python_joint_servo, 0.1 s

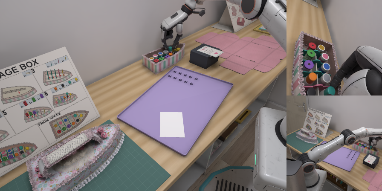R joints 49 62 41 14 89 -119, 653 -466 68, 3 1 -100, 83 55 3, 6, tips 21 48 176, 22 86 177, 9 64 89, -15 60 80, -31 59 72. Torso joints 485. Base. Camera 327 534 570, 36 -68 -64, -90 -42 -5
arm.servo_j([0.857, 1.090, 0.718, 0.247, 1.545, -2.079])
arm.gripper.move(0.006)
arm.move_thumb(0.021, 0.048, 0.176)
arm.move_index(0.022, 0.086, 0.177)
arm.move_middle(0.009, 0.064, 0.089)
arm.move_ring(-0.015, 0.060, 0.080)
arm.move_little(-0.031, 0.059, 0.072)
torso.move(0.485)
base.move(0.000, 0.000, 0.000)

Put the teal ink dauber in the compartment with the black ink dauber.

arm.gripper.move(0.000)
arm.move_thumb(0.021, 0.049, 0.176)
arm.move_index(0.022, 0.085, 0.177)
arm.move_middle(0.009, 0.063, 0.090)
arm.move_ring(-0.015, 0.061, 0.080)
arm.move_little(-0.030, 0.059, 0.072)
